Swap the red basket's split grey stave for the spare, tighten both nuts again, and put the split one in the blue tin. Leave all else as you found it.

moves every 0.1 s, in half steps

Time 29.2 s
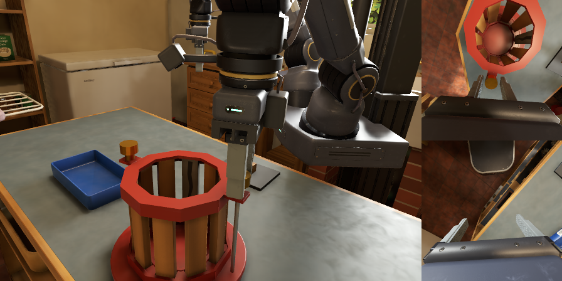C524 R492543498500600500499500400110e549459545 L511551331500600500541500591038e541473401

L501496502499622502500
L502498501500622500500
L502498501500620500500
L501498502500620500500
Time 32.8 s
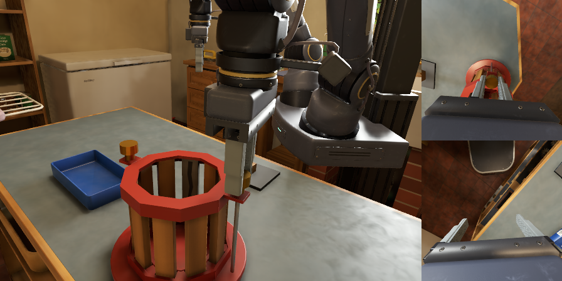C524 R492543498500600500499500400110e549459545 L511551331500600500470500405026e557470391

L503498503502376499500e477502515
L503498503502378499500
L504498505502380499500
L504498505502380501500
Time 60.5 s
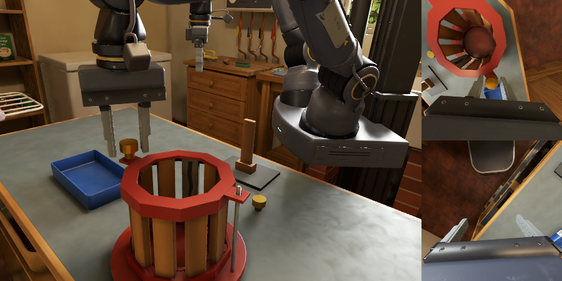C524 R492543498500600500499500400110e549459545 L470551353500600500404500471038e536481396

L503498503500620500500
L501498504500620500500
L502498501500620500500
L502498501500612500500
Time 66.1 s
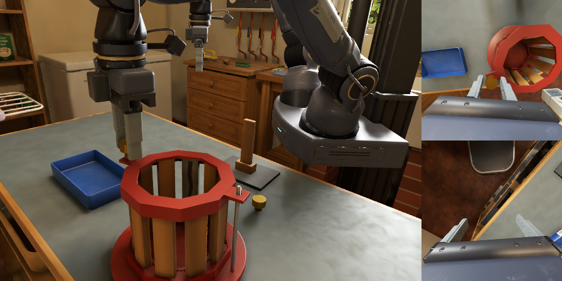C524 R492543498500600500499500400110e549459545 L470551353500600500548500412038e532481402

L502496501498620501500
L502496501498622501500
L501498502500622500500
L501498504500620500500
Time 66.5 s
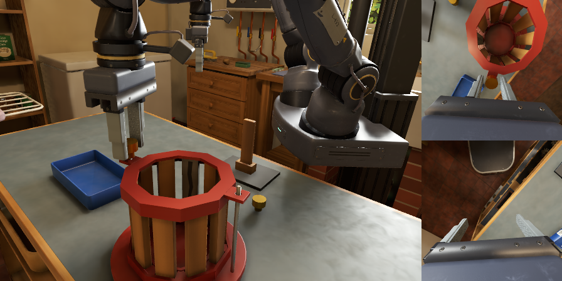C524 R492543498500600500499500400110e549459545 L470551353500600500462500408038e534481398

L503498503498620501500
L503496503498622501500
L502496501498620501500
L502498501500622500500
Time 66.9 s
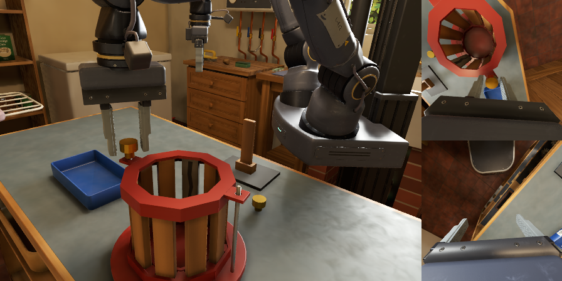C524 R492543498500600500499500400110e549459545 L470551354500600500404500471038e537481395

L502498501500622500500
L502498501498620501500
L501498502498620501500e502504493
L503498503500612500500
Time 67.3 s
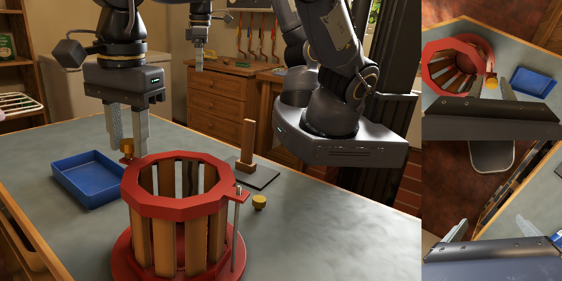C524 R492543498500600500499500400110e549459545 L470551353500600500418500557038e538482393

L503498503500572500500
hold
hold
hold
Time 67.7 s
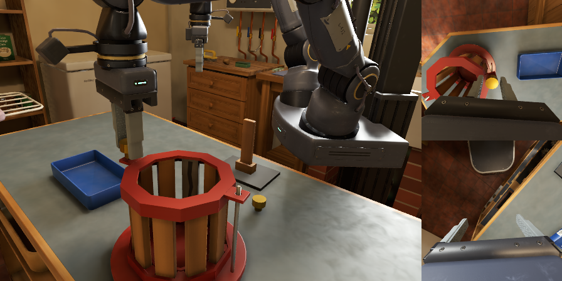C524 R492543498500600500499500400110e549459545 L470551354500600500439500580038e539482392

L501498502500494500478
L501498502500482500500
L502498501500442500500
L502496501500402500500
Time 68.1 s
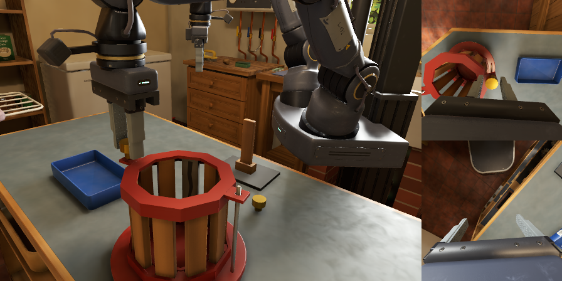C524 R492543498500600500499500400110e549459545 L470551353500600500425500566037e538482392

L501496504500382500500
L502496501500378500500
L502496501500378500500
L502496501500376500500
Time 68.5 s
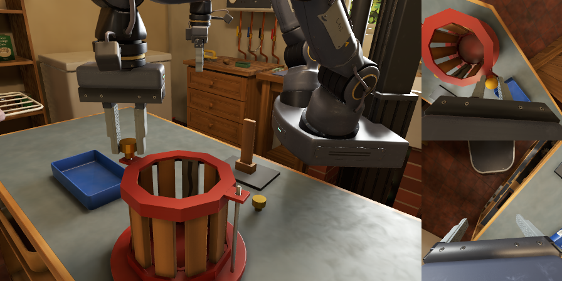C524 R492543498500600500499500400110e549459545 L470551353500600500401500485026e537481395

L502496501500378500500
L502496501500380500500
L502496501500378500500
L502496501500378500500
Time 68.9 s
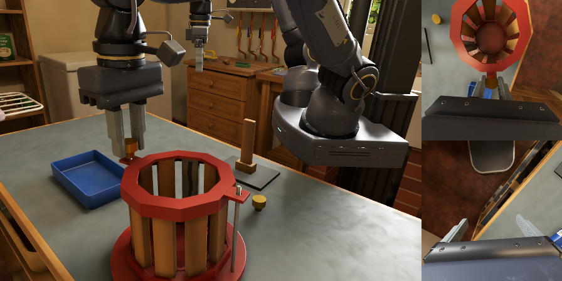C524 R492543498500600500499500400110e550459545 L470551353500600500451500413026e535481398

L502498501500378500500e485504519
L502498501500378500500
L502498501500380500500
L502498501501378502500
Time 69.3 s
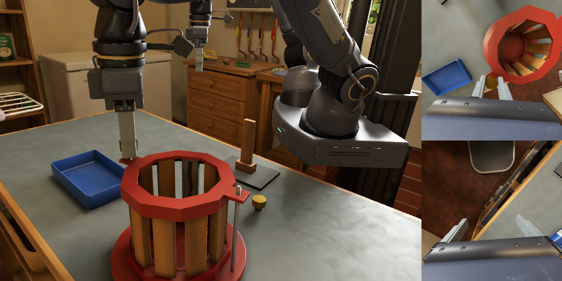C524 R492543498500600500499500400110e550459545 L470551354500600500537500407026e532481402

L502498501501380502500
L502498501500378500500
L502498501500380500500
L502498501501376502500
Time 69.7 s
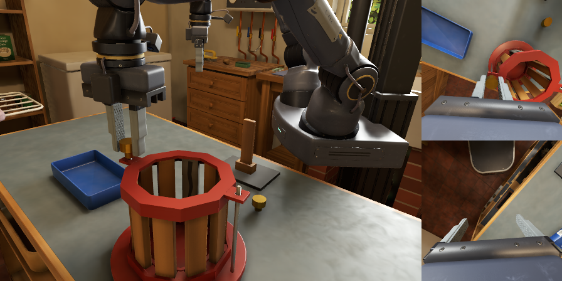C524 R492543498500600500499500400110e550459545 L470551354500600500595500470026e530482404

L502498501501376502500
L502498501501376502500
L502496501500378500500e482510518
L502496501500380500500
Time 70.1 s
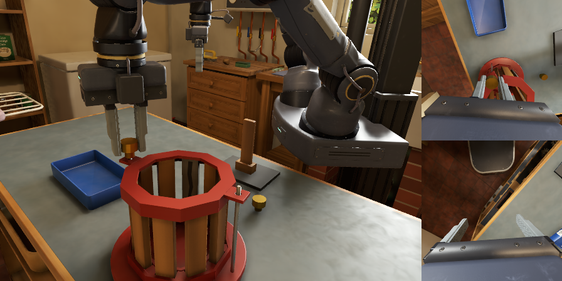C524 R492543498500600500499500400110e550459545 L470551354500600500582500557026e527483407

L502496501500380500500
L502496501500380500500
L502494501500380500500
L502494501500388500500
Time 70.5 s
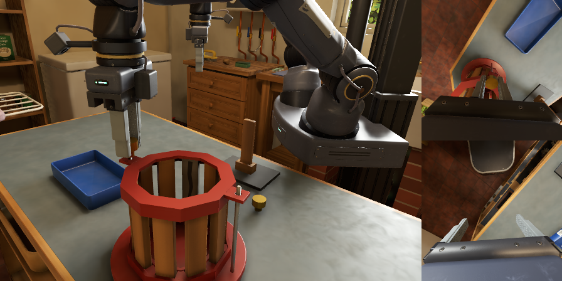C524 R492543498500600500499500400110e550459545 L470550354500600500507500600026e525484410

L502496501500428500500
L502498501500474500500
hold
hold
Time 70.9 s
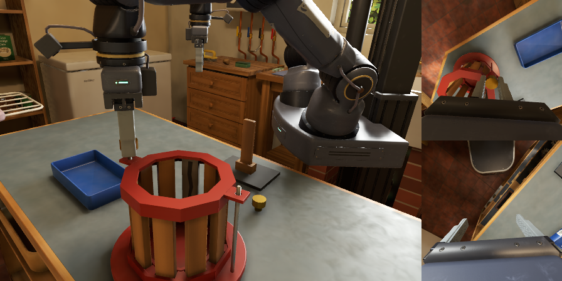C524 R492543498500600500499500400110e550459545 L470550353500600501475499597026e524485411

L501474504498504501500
L499454511498512501500
L489458533500542500500
L479478555500576500500
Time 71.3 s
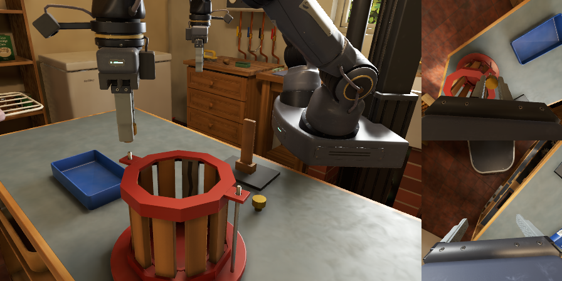C524 R492543498500600500499500400110e550459545 L469544356500600500489500599026e525483412

L472496567500598500500
L471510570500600500500e495492531
L475544562500588500500e489502531
L482580550500570500500
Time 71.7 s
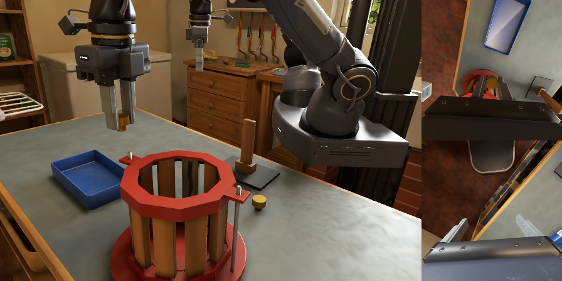C524 R492543498500600500499500400110e549459545 L463548370500600500555500583026e525481418

L490608528500542500500
L496620514500518500500
L501616504
L502594499
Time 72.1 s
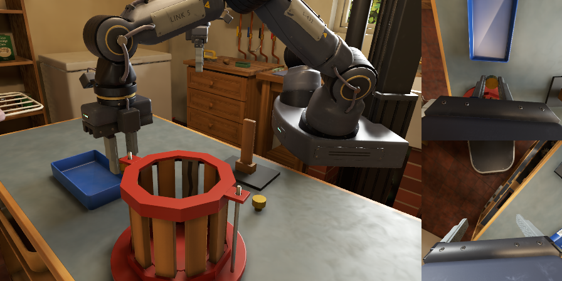C524 R492543498500600500499500400110e550459545 L461572373501600500571499571026e520487419

L502570501499500502500
L502552501
L502540501
L501534502
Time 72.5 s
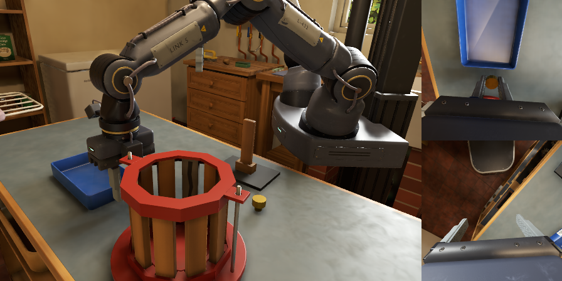C524 R492543498500600500499500400110e550459545 L461586373500600500571500571026e517492418

L501520502
hold
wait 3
L502498501500500500520
hold
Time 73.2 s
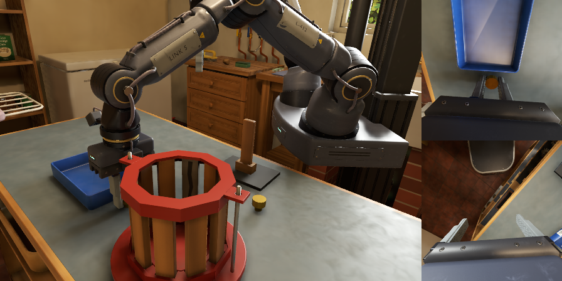C524 R492543498500600500499500400110e550459545 L461588373500600500571500571026e516494418

hold
hold
hold
hold
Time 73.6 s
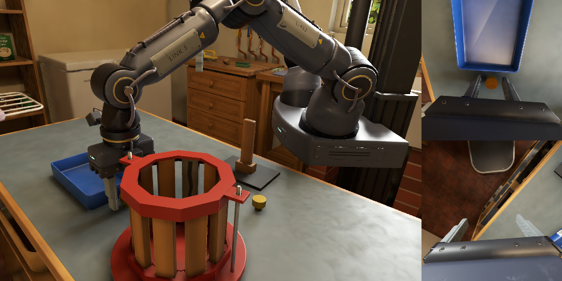C524 R492543498500600500499500400110e550459545 L461589373500600500571500571046e516494418

L502484501
L502460501
L504432501500506500500
L506412498500516500500
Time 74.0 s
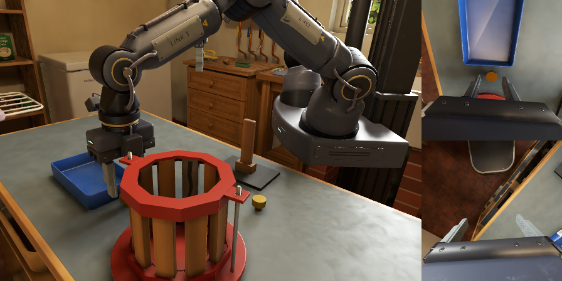C524 R492543498500600500499500400110e550459545 L461579373500600500573500568046e518490418

L513394494500528500500
L518388490500538500500
L525394486500556500500
L533410479499578498500
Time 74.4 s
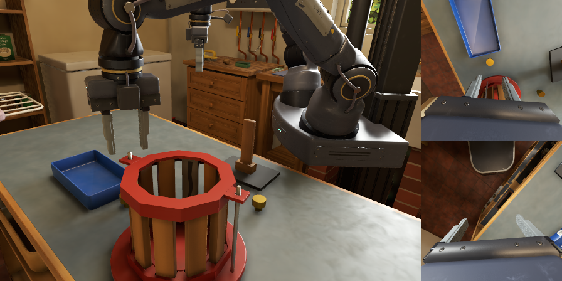C524 R492543498500600500499500400110e550459545 L465556370499600500592501539046e526479416

L539438476499590498500
L542456473500598500500
L544472474500600500500
L542482473500602500500
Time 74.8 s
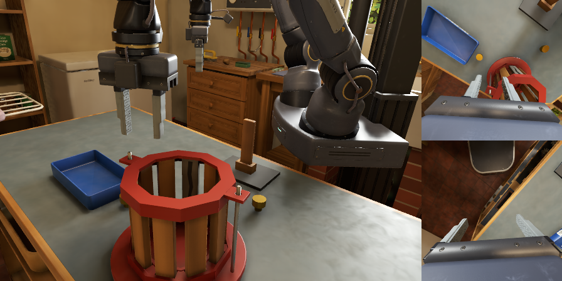C524 R492543498500600500499500400110e549459545 L474548364500600500595500469046e535473411

L542488473499602498500e529486479
L542492474499600498500e528488481
L537494478500588500500e526490482
L530496482500568500500
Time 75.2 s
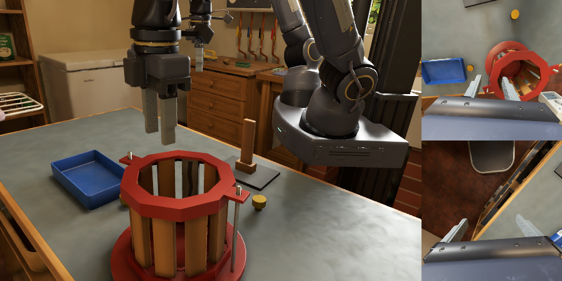C524 R492543498500600500499500400110e549459545 L482547359500600500554500416046e542470406

L520498490500544500500
L510498497498520501500
hold
L501498502500500500500
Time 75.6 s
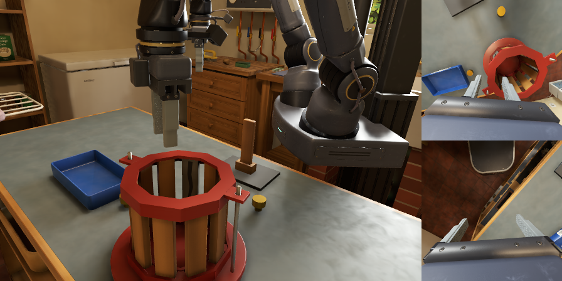C524 R492543498500600500499500400110e549459545 L484547358500600499542500409046e544469405

hold
hold
hold
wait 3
L503520503
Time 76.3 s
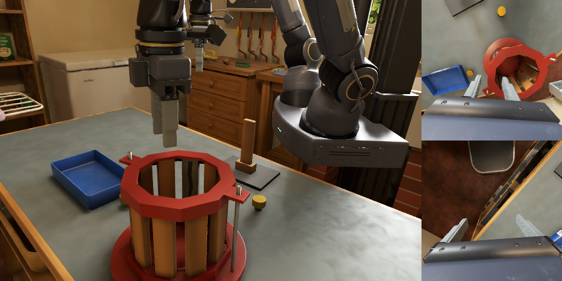C524 R492543498500600500499500400110e549459545 L483547358500600500542500409046e544469405

L502542501
L502552501
L501544502
L501526504
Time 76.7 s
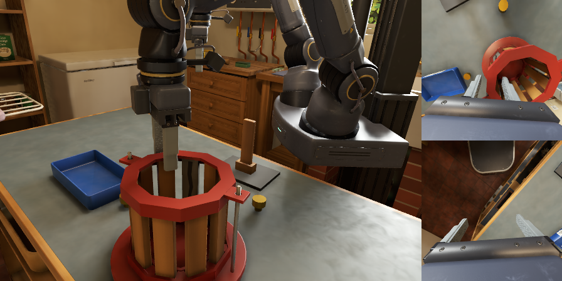C524 R492543498500600500499500400110e549459545 L483557358500600500542500409046e542471404

hold
L502498501
hold
L501498502500498500463
hold
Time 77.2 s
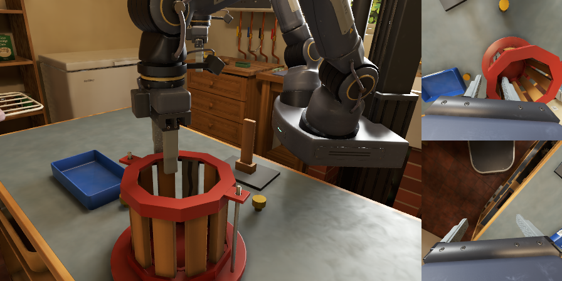C524 R492543498500600500499500400110e549459545 L483558358500600500543500410046e541472404

hold
hold
hold
hold
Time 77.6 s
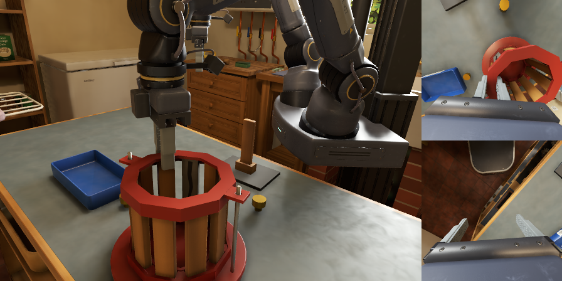C524 R492543498500600500499500400110e549459545 L483558358500600500543500410020e541472404

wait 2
L502494501
L502478501
L502456501
L504442501
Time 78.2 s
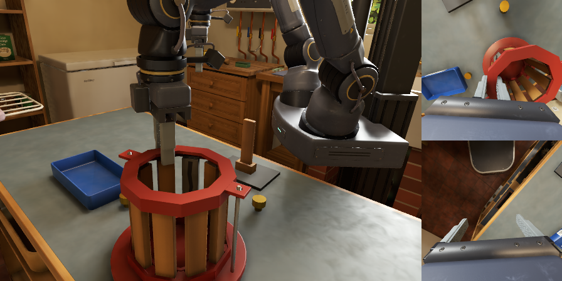C524 R492543498500600500499500400110e549459545 L483554358500600501543501410020e542471404

L509438501
L531450499
L561468496
L596484492
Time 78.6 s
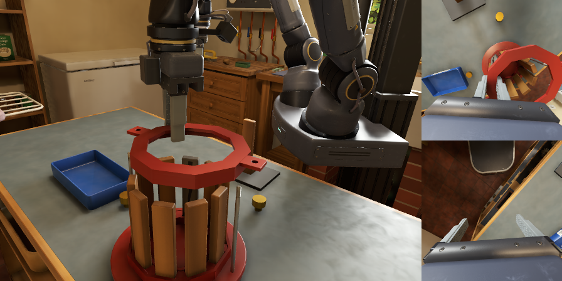C524 R492543498500600500499500400110e550459545 L489545357500600501543501410020e549466405

L618492489
L629498490
L629504492
L621524492
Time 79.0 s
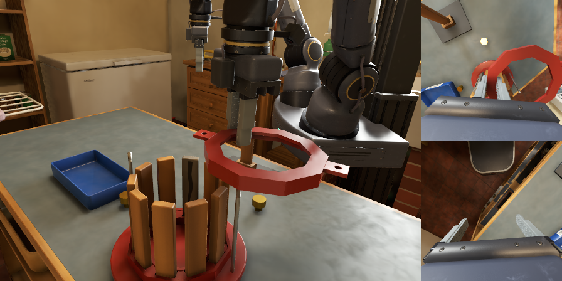C524 R492543498500600500499500400110e549459545 L516546355499600501543501410020e568458406

L606550492
L586582493497500497500
L561600496
L541608498
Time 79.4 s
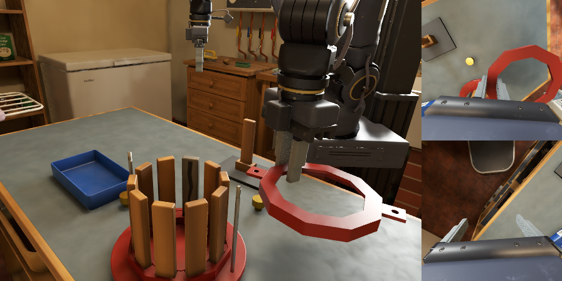C524 R492543498500600500499500400110e549459545 L534563353499600501543501409020e572458404

L531602499
L521580500
L513556500
L506538500
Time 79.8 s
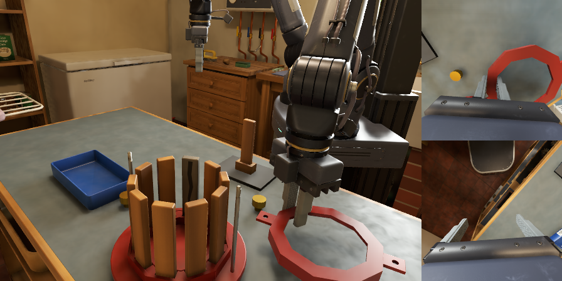C524 R492543498500600500499500400110e549459545 L538582353500600501543501410020e563463398

L504532499
L502530499
L502524499
L502512501
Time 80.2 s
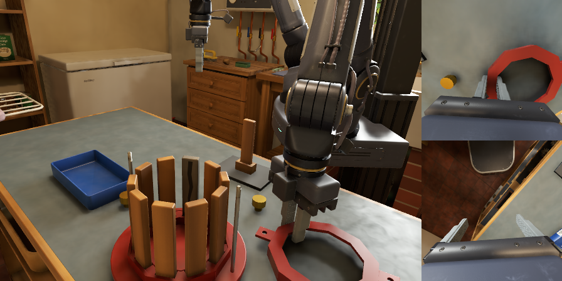C524 R492543498500600500499500400110e549459545 L539589353500600501543501410020e558467395

L502500501
hold
hold
L502498501498500501514
hold
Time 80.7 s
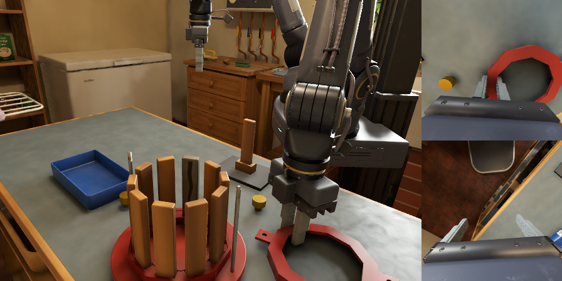C524 R492543498500600500499500400110e549459545 L539590353500600500543500410020e558467395

hold
L502498501500500500500
hold
L501498502
